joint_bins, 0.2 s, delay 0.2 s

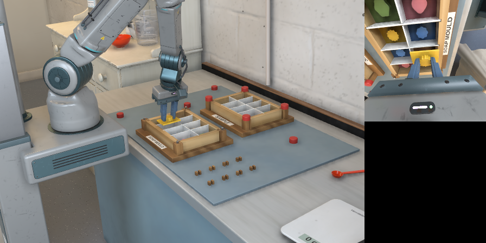R joints 45 40 48 138 -47 19 -48, 394 38 96, 1 26 -97, -100 2 0, 26. Torso joints 548. Base. Camera -344 -1344 742, 46 80 -39, 85 -52 -5

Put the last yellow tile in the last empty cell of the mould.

127 128 127 128 128 127 128 37 128 128 128 128
